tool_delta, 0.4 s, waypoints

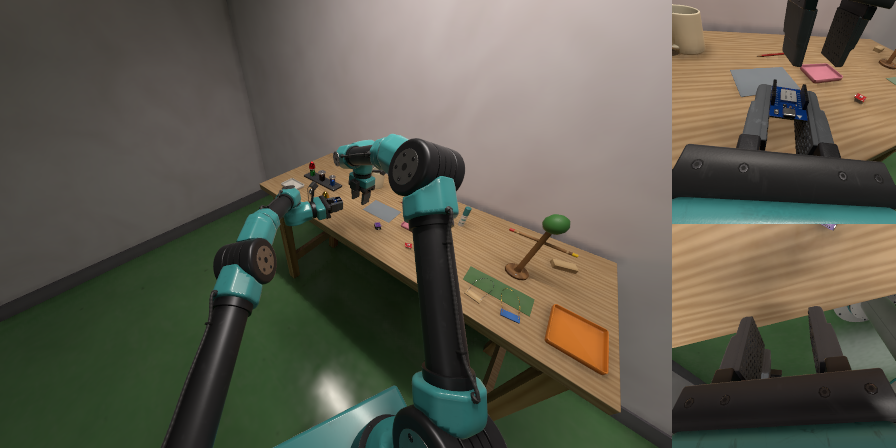R 99 511 764, 0 100 0, 65 0 -76, 44. L 10 538 763, 93 -1 36, 36 0 -93, 25. Camera 660, 0 65 76, 100 0 0

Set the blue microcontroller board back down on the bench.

R452459480500501536500 L500500500500500500475
